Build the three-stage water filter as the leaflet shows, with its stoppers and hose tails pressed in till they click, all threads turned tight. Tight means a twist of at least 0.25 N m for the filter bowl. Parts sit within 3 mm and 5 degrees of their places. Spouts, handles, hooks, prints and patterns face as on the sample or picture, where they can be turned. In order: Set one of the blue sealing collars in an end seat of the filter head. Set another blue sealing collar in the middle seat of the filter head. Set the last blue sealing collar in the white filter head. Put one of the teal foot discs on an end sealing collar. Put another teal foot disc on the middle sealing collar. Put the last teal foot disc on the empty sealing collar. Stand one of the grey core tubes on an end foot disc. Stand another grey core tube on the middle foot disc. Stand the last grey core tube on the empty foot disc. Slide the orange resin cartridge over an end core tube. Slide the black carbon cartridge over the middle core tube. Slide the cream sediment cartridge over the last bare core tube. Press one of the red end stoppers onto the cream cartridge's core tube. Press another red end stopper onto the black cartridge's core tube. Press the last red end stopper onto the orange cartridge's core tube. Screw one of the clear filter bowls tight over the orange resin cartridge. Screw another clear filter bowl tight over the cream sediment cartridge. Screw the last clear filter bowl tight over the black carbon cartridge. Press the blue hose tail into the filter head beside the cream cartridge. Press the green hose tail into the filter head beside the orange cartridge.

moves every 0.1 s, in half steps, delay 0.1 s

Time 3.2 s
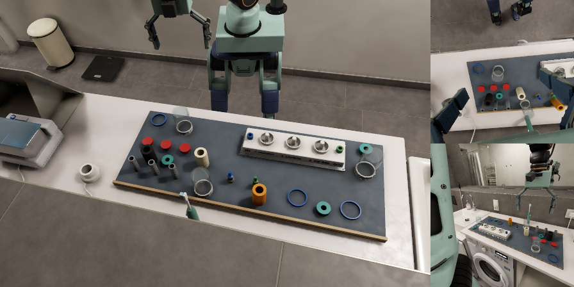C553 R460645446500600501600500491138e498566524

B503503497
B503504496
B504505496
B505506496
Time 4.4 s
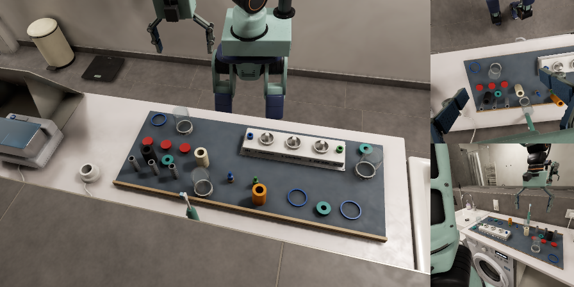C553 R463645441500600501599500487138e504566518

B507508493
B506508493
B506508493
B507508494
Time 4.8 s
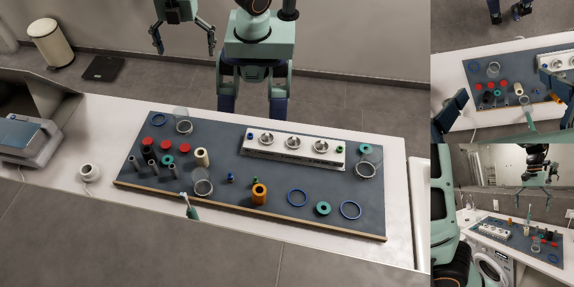C553 R464645439500600501599500484138e507566514

B507508494
B506507494
B505506494
B505506495
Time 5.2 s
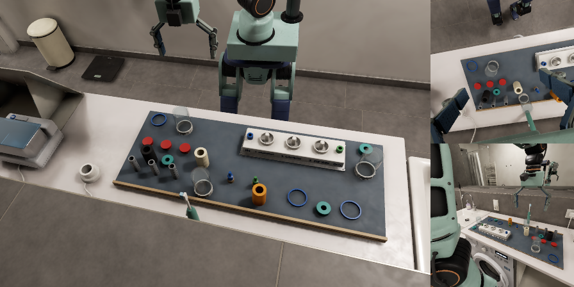C553 R465645437500600501598500483138e509566511

B505506495
B504505496
B503504497
B503503497
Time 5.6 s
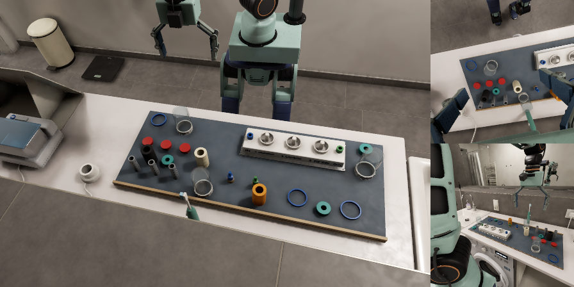C553 R465645435500600501598500481138e511566509

B503503497
hold
B501502499
hold
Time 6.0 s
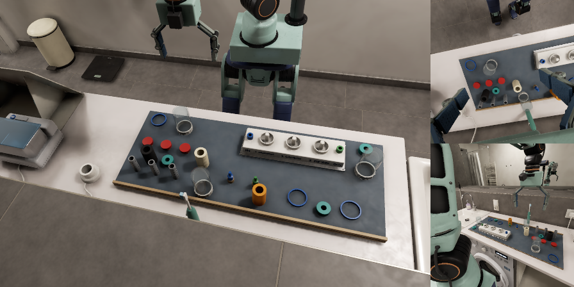C553 R466645435500600501598500481138e512566508

hold
hold
hold
B501501499
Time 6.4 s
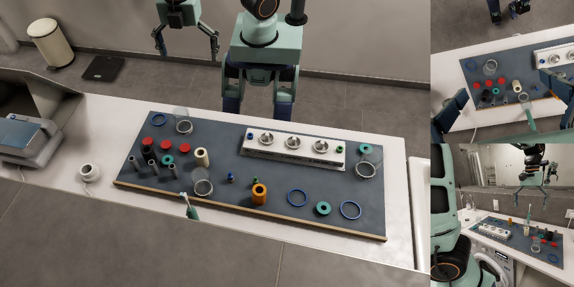C553 R466645435500600501598500481138e512566508

B502502498
B502502498
B502502498
B502503498
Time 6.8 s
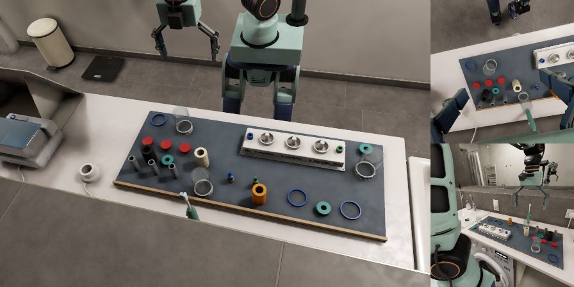C553 R466645434500600501598500480138e512566508

B502503498
B503503498
B503503497
B503504497
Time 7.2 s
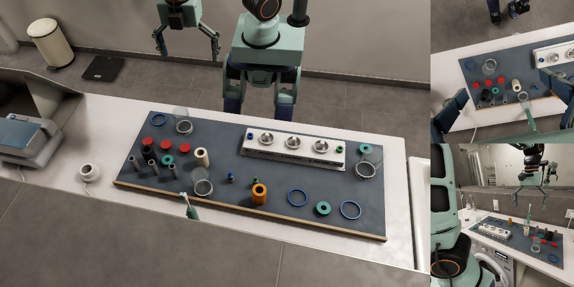C553 R466645433500600501598500479138e513566506

B503504497
B503504497
B503504496
B503504496
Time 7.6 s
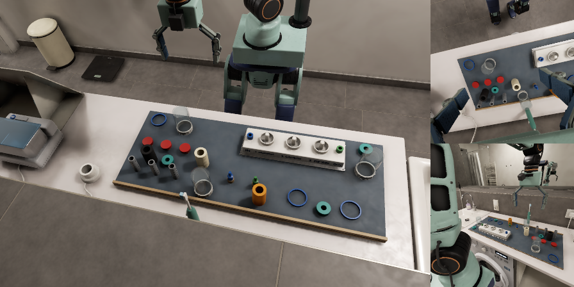C553 R467645432500600501598500479138e514566505

B499499501
B496493508
B494489509
hold
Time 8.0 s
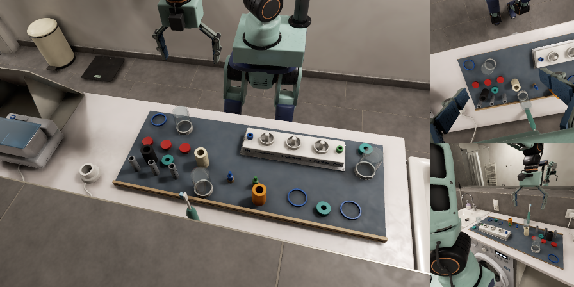C553 R466645433500600501598500480138e513566506

hold
hold
hold
hold
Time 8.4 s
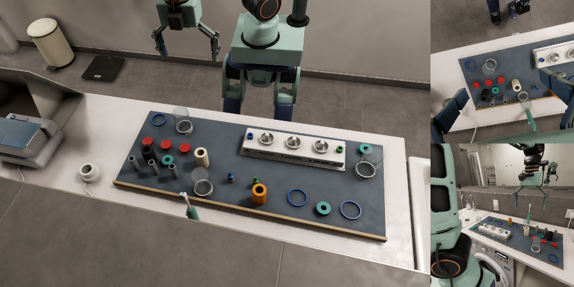C553 R466645433500600501598500480138e513566507

hold
hold
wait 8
B499499501
B498498502
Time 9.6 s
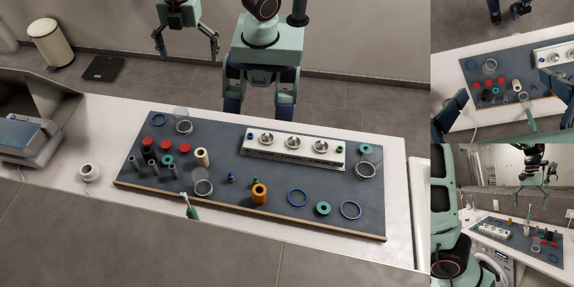C553 R466645433500600501598500480138e513566507

B497496503
B497496503
B500500500
E488495
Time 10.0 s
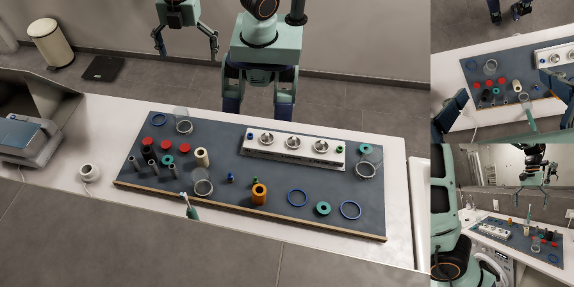C553 R465645435500600501598500480138e512566508

E464485
E439474
E428469
E441475
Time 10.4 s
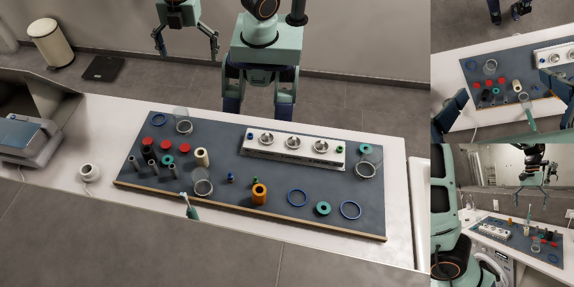C553 R466645434500600501598500480138e512566508

hold
hold
hold
hold
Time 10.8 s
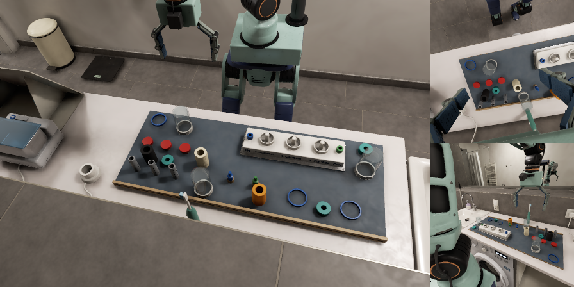C553 R466645434500600501598500480138e512566508

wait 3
B500503500
B500509500
B500517500
B500521500
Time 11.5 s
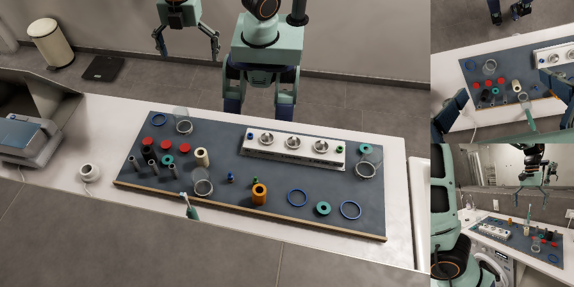C553 R467645434500600501598500480138e514566507

B500519500
B500512500
hold
hold
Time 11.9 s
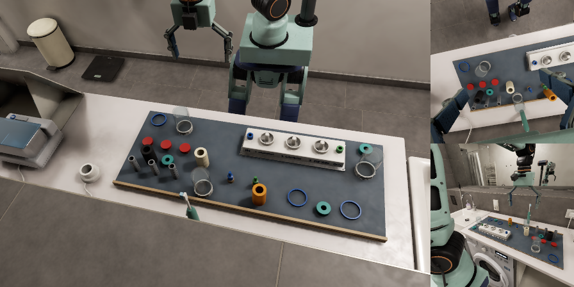C553 R475645432500600501598500480138e522566506

hold
hold
hold
hold
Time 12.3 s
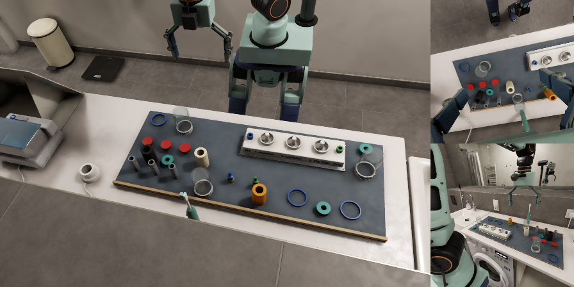C553 R475645432500600501598500480138e521566506

R486514502500500500460
R470532505498500501460
R447550510498500501460
R431562514500500500460
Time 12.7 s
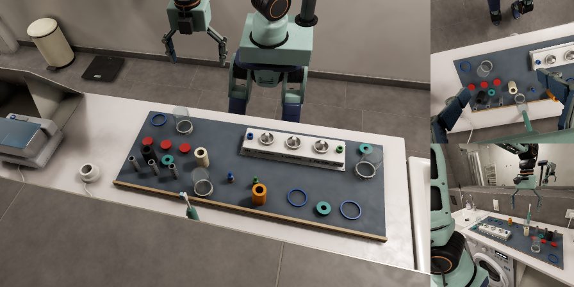C553 R468651433500600500598500480120e518566505

R421566515500498500460
R417564514500498500466
R415560517501498502500
R415560517
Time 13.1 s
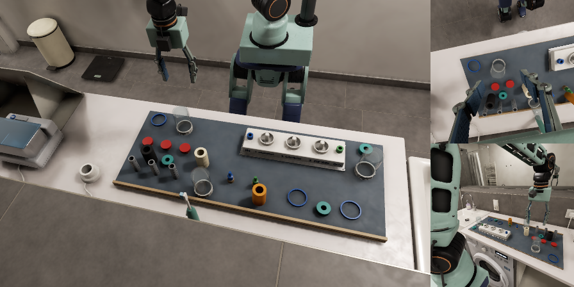C553 R451665437501600500598499482072e505570500

R411562518499498502500
R415562517
R421568515
R431568512
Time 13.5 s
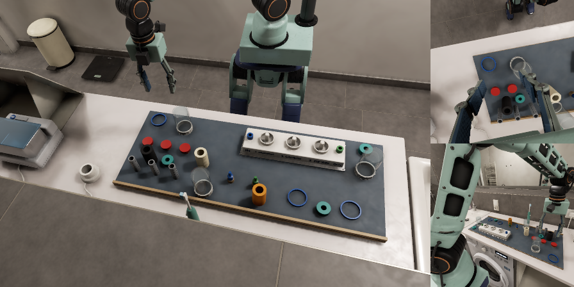C553 R434677440501600500599499483072e494574498

R452560508e453528495
R478546504
R494524502
hold
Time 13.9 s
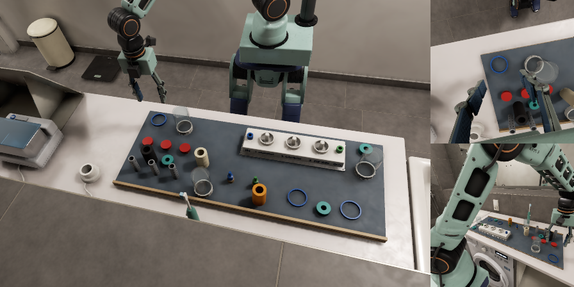C553 R425689442500600500598500483072e483581496

hold
R500500500
R498504501
R496518507
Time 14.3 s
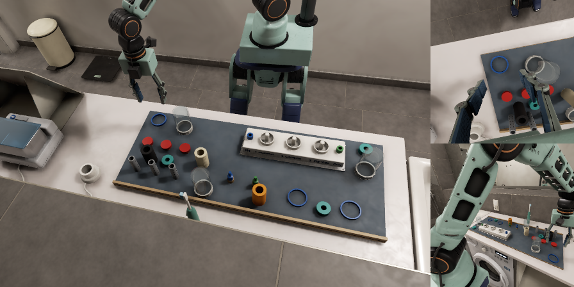C553 R425690442500600500598500483072e483581496

R491540513
R491570511
R493590506
R499580502
